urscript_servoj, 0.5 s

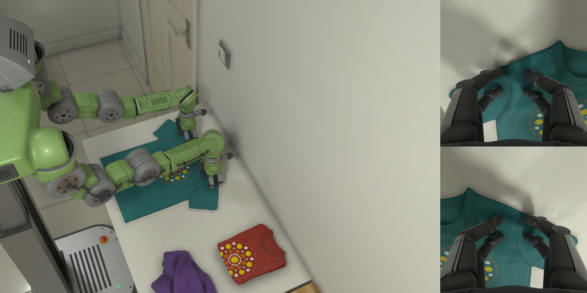R joints -13 30 34 17 151 97 -107, 612 -71 16, 0 0 -100, 2 -100 0, 34, tips 18 -25 147, 18 25 147, -18 26 146, -18 -26 146. L joints -3 22 34 30 147 105 -119, 607 174 16, 0 0 -100, 2 -100 0, 35, tips 18 25 146, 18 -26 146, -18 -26 146, -18 26 146. Torso joints 735. Base. Camera 134 -1045 1658, 28 54 -79, 91 -41 5
servoj([-0.2336, 0.5152, 0.5970, 0.3000, 2.6270, 1.6917, -1.8692]) # right
rq_move(186) # right
set_thumb([0.018, -0.025, 0.147]) # right
set_index([0.018, 0.025, 0.147]) # right
set_middle([-0.018, 0.026, 0.146]) # right
set_ring([-0.018, -0.026, 0.146]) # right
servoj([-0.0451, 0.3836, 0.6006, 0.5291, 2.5667, 1.8288, -2.0855]) # left
rq_move(184) # left
set_thumb([0.018, 0.025, 0.146]) # left
set_index([0.018, -0.026, 0.146]) # left
set_middle([-0.018, -0.026, 0.146]) # left
set_ring([-0.018, 0.026, 0.146]) # left
set_torso([0.735])
set_base([0.000, 0.000, 0.0000])

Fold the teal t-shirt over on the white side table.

servoj([-0.2470, 0.5244, 0.5841, 0.2987, 2.6268, 1.6877, -1.8530]) # right
rq_move(223) # right
set_thumb([0.018, -0.015, 0.147]) # right
set_index([0.018, 0.016, 0.147]) # right
set_middle([-0.018, 0.017, 0.146]) # right
set_ring([-0.018, -0.017, 0.147]) # right
servoj([-0.0582, 0.3914, 0.5885, 0.5254, 2.5690, 1.8214, -2.0689]) # left
rq_move(215) # left
set_thumb([0.018, 0.017, 0.147]) # left
set_index([0.018, -0.018, 0.146]) # left
set_middle([-0.018, -0.020, 0.146]) # left
set_ring([-0.018, 0.020, 0.146]) # left
